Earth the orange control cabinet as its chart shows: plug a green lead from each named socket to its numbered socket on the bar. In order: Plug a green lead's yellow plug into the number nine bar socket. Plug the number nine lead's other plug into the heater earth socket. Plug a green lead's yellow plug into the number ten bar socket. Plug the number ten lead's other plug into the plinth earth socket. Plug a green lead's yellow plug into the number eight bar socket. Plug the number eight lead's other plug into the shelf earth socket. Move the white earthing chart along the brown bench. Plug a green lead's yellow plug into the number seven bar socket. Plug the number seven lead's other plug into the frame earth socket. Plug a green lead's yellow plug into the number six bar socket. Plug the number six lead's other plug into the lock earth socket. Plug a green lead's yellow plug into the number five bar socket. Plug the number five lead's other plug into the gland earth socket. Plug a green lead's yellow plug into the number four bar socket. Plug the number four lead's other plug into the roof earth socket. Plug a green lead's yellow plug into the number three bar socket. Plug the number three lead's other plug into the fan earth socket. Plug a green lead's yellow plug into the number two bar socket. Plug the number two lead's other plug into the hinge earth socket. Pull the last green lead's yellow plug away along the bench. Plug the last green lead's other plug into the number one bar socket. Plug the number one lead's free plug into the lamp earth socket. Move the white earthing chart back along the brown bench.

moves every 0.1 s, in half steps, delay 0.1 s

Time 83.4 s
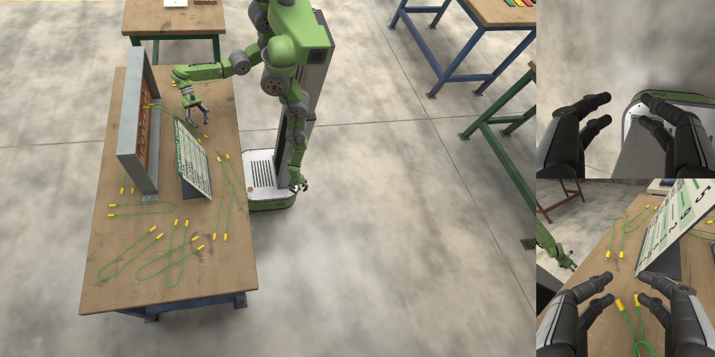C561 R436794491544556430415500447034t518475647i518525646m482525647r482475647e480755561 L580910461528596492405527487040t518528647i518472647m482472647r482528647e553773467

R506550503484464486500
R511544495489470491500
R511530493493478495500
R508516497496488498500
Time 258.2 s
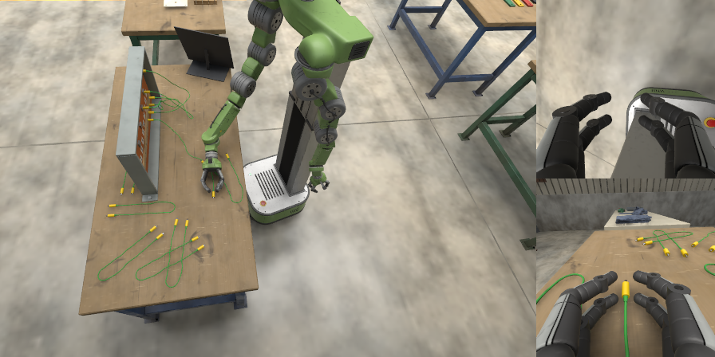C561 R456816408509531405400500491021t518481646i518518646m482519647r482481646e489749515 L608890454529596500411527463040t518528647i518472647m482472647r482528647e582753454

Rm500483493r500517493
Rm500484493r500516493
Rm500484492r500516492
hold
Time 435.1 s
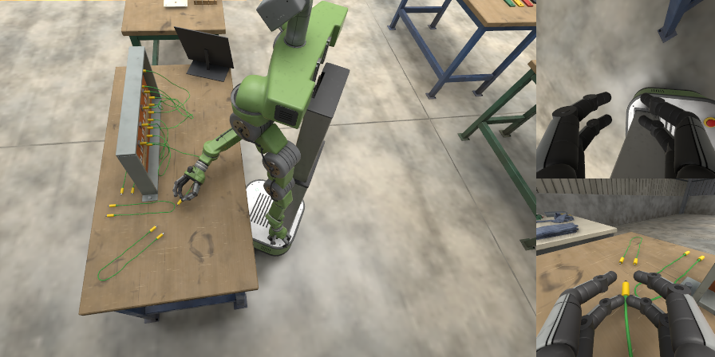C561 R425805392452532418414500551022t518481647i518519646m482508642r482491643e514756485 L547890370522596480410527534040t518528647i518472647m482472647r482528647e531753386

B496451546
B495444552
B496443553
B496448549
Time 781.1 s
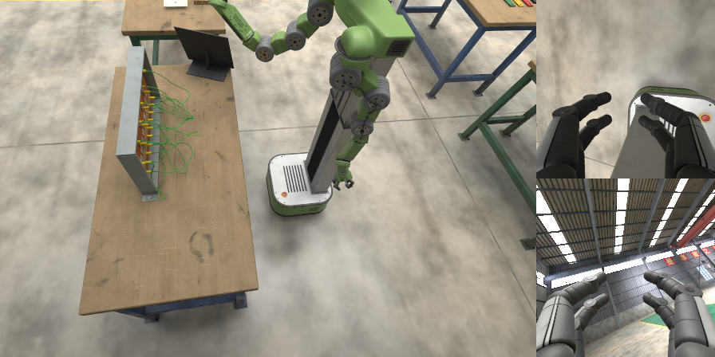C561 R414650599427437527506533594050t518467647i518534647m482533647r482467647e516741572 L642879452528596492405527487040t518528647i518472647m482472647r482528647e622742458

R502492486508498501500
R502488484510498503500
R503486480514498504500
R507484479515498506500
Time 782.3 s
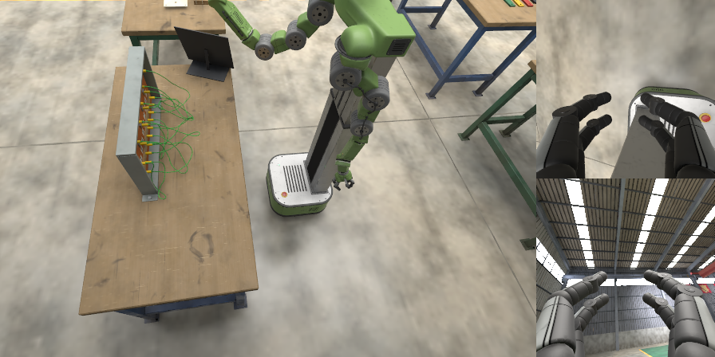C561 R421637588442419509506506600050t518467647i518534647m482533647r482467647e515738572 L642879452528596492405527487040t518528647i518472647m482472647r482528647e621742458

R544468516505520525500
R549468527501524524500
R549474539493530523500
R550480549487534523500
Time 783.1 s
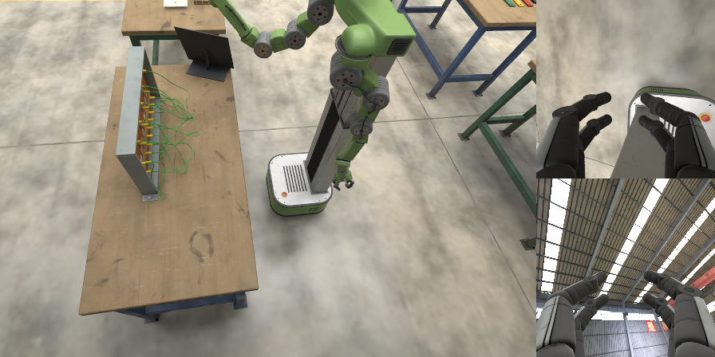C561 R441629606476410537544524587050t518467647i518533647m482533647r482467647e514736572 L642879452528596492405527487040t518528647i518472647m482472647r482528647e621742458

R527534586459542491500
R519548585454540482500
R510562580451536473500
R500574575450532467500
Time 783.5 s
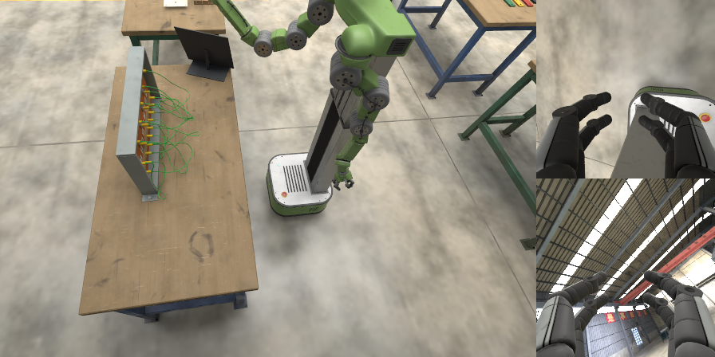C561 R446638625484428567569540560050t518467647i518533647m482533647r482467647e514734572 L642879452528596492405527487040t518528647i518472647m482472647r482528647e621742458

R493586566449526459500
R487594557448520451500
R480598544448512447500
R476604527451504443500
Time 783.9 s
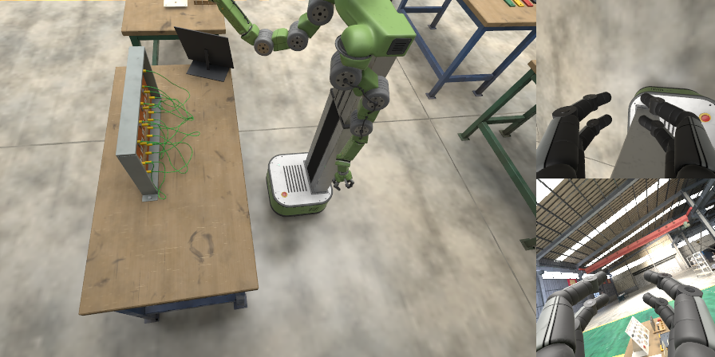C561 R444658640480462590589532532050t518467647i518533647m482533647r482467647e514731572 L642879452528596492405527487040t518528647i518472647m482472647r482528647e621742458

R474606513453496439500
R474604501458488438500
R474602486462482439500
R473598474463476441500
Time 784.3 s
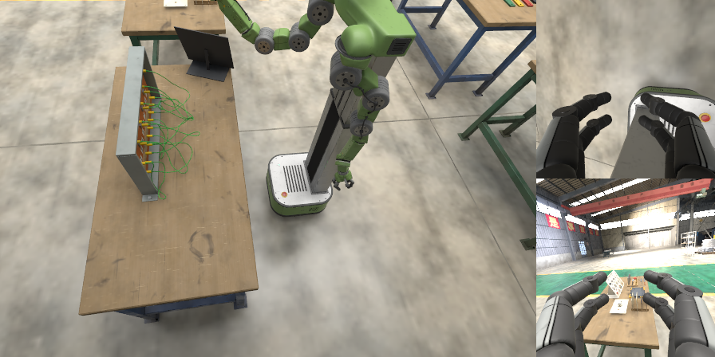C561 R438682642469504595595500531050t518467647i518533647m482533647r482467647e515730572 L642879452528596492405527487040t518528647i518472647m482472647r482528647e621742458

R475592462465472443500
R478582455470468448500
R482574449474464452500
R487568446475462456500
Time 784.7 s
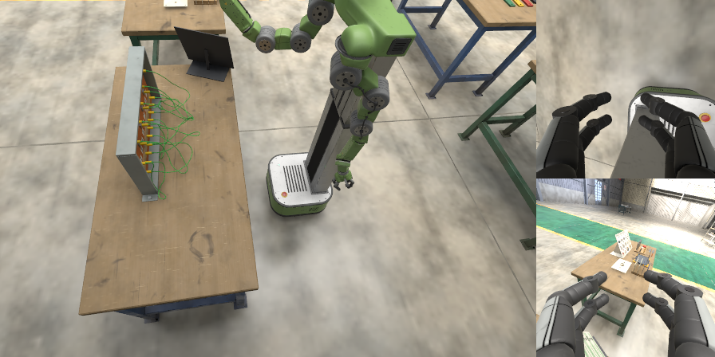C561 R432703633458539582580473553050t518467647i518533647m482533647r482467647e516727571 L642879452528596492405527487040t518528647i518472647m482472647r482528647e621742458

R489558442477462461500
R491550442480462465500
R495540445484462470500
R497532447485466476500
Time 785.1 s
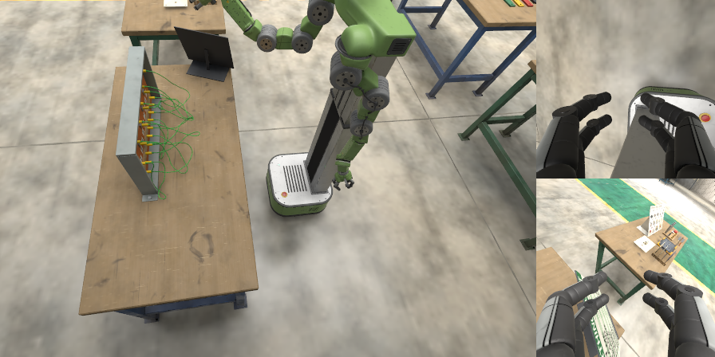C561 R429716620452563562553464577050t518467647i518533647m482533647r482467647e517725571 L642879452528596492405527487040t518528647i518472647m482472647r482528647e621742458

R500528452486470480500
R501522460490472485500
R502514468492478487500
R501510474493482489500
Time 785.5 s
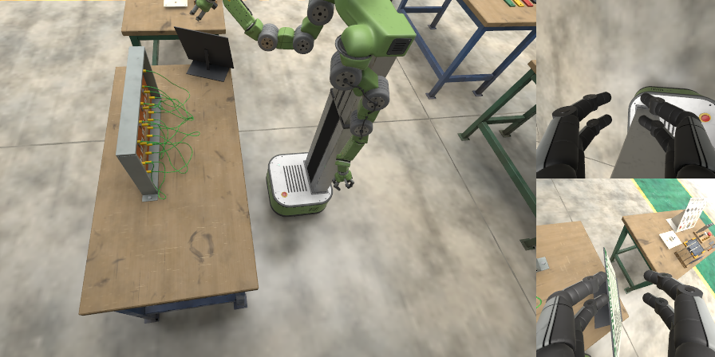C561 R429722610450574545530465589050t518467647i518533647m482533647r482467647e518724571 L642879452528596492405527487040t518528647i518472647m482472647r482528647e621742458

R501508480495488493500
R501504490496494498500
hold
hold
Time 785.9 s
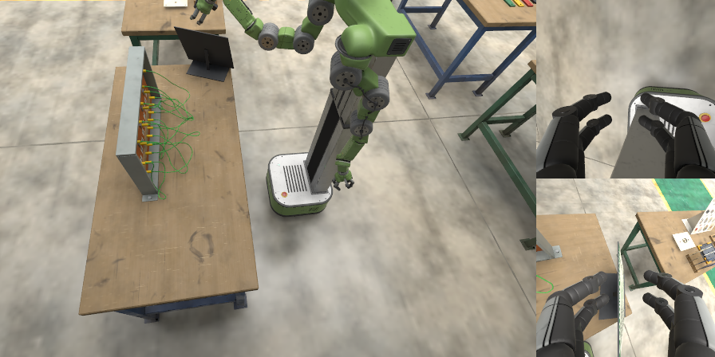C561 R429723606450577539521467592050t518467647i518533647m482533647r482467647e518724571 L642879452528596492405527487040t518528647i518472647m482472647r482528647e621742458

R501520492500498500500t500503500i500496500m500497500r500503500
R502542488t500509500i500491500m500491500r500509500
R502564496t500512500i500487500m500488500r500512500
R503576506t500511500i500488500m500488500r500512500
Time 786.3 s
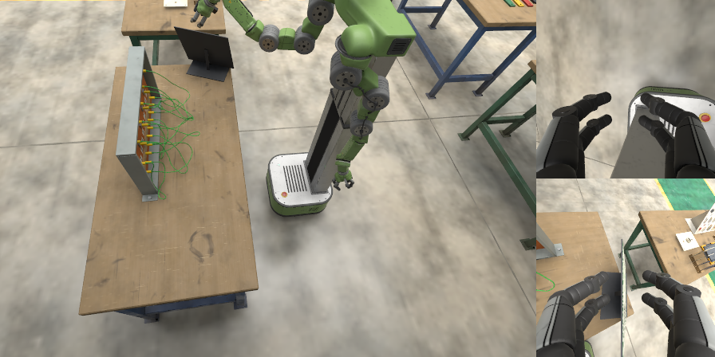C561 R429729605450577539521467592039t518473647i518528647m482528647r482472647e521728570 L642879452528596492405527487040t518528647i518472647m482472647r482528647e621742458

R506576517t500508498i500487496m500488497r500512497
R507568521t500502500i500497500m500498500r500502500
R507562521t500504499i500494498m500495498r500505498
R506558519500500500500t500513495i500482493m500483493r500517493
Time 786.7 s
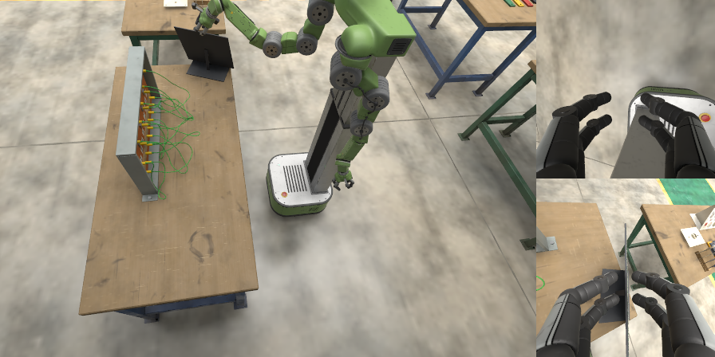C561 R430745609450578539521467592019t518482646i518517646m482518646r482482646e526736571 L642879452528596492405527487040t518528647i518472647m482472647r482528647e621742458

R504548517t500502499i500497499m500497499r500503499
R504542515t500495502i500507503m500506503r500494503
R505536509i500513506m500511505r500489505
R501522506i500509503m500506503r500494503
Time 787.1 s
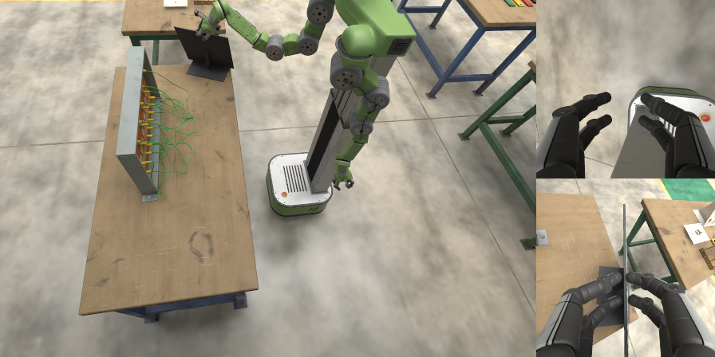C561 R430755612450578539521467592014t518484646i518514645m482515645r482485645e529740572 L642879452528596492405527487040t518528647i518472647m482472647r482528647e621742458

R501508504i500503501m500502501r500498501
hold
Ri500499499r500501499
hold
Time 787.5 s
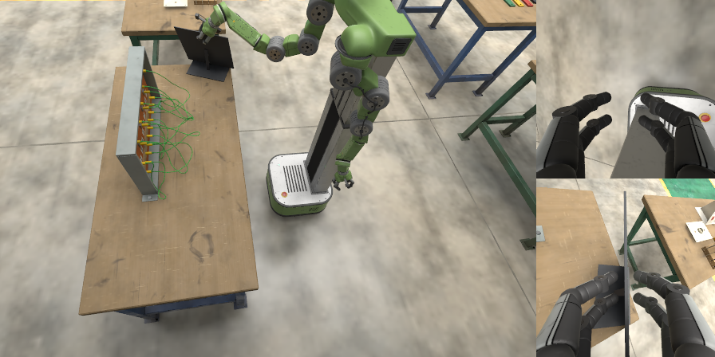C561 R431757613450577539521467592020t518482647i518518646m482519647r482482646e530740572 L642879452528596492405527487040t518528647i518472647m482472647r482528647e621742458

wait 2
Rt500505500i500496500m500494499r500504500
hold
Rt500505500i500496500m500494499r500504500
Rt500505500i500496500m500495500r500504500
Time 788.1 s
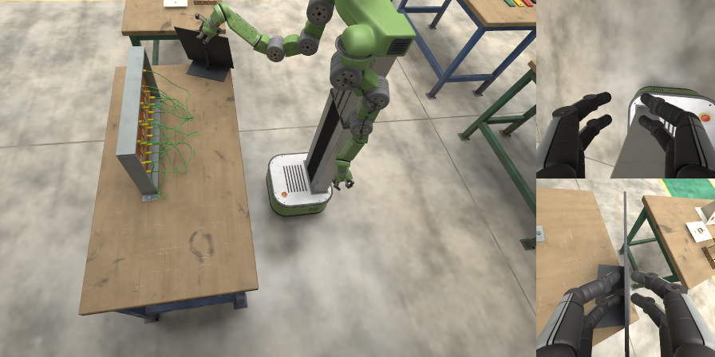C561 R430757613450577539521467592010t518487647i518514646m482513646r482486646e530740572 L642879452528596492405527487040t518528647i518472647m482472647r482528647e621742458

Rt500505500i500496500m500496500r500504500
Rt500505500i500496500m500496500r500504500
Rt500505500i500495500m500495500r500504500
Rt500504500i500495500m500500499r500504500
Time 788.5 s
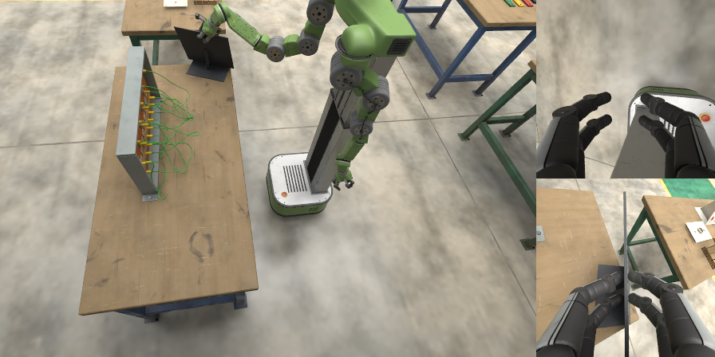C561 R431757613450577539521467592001t518493647i518510647m482510647r482491646e530740572 L642879452528596492405527487040t518528647i518472647m482472647r482528647e621742458

Rt500500499i500501500m500501500r500504500
Rt500500499i500501499r500505500
Rt500513494i500482491m500481492r500515492
Rt500524487i500466480m500466480r500530480
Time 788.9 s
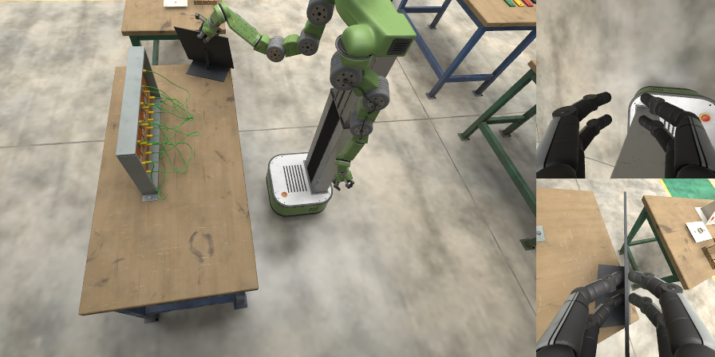C561 R430757613450577539521467592000t518494646i518510646m482510647r482494646e530740572 L642879452528596492405527487040t518528647i518472647m482472647r482528647e621742458

Rt500531480i500457469m500457468r500539469
hold
R502498498506502499500m500459469
R500498498515506496500i500459470
R501494496521510495500
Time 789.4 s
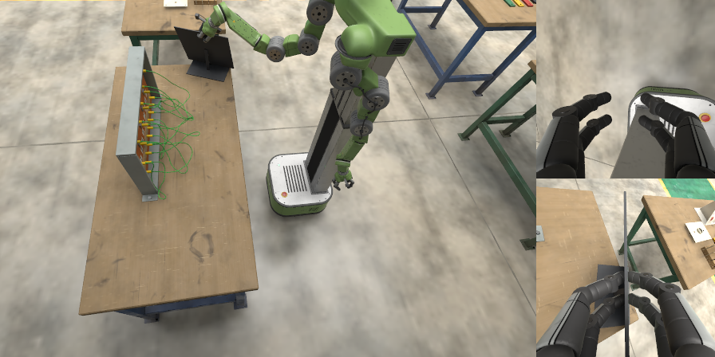C561 R430757613451577542521464591000t518495646i518508646m482508646r482495646e530740571 L642879452528596492405527487040t518528647i518472647m482472647r482528647e621742458

R501486496523510495500
R500476498521508495500
R500466498515506496500
R502466498508502497500i500457467r500537471
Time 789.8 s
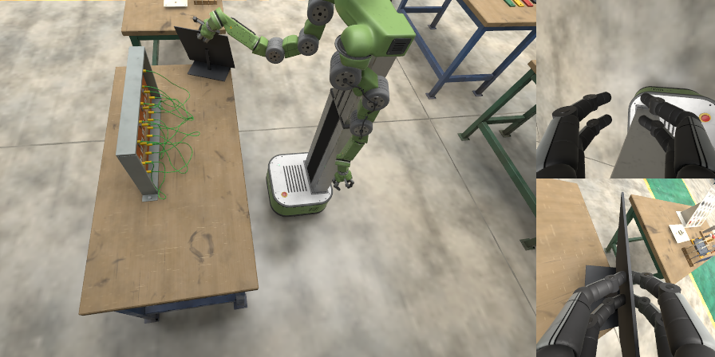C561 R430755613457571555525451583000t518496645i518509647m482508646r482495645e527739568 L642879452529596492405527487040t518528647i518472647m482472647r482528647e621742458

R504468499
R504476499
hold
R502492498502502500500
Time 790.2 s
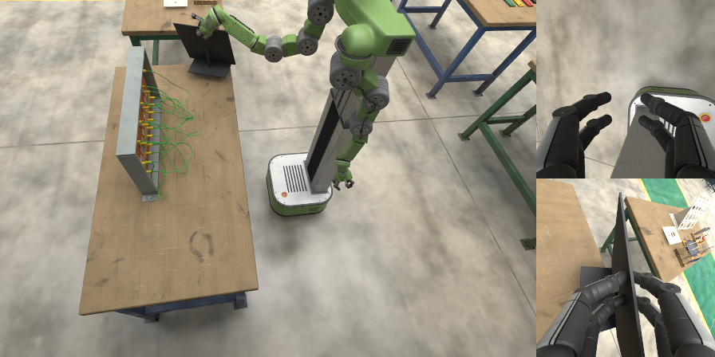C561 R430750613458571557525449582000t519497645i518510647m482508646r482495645e526738568 L642879452528596492405527487040t518528647i518472647m482472647r482528647e621742458

hold
Rt500527481r500537473
R506496497502506498500
R511496493502518498500
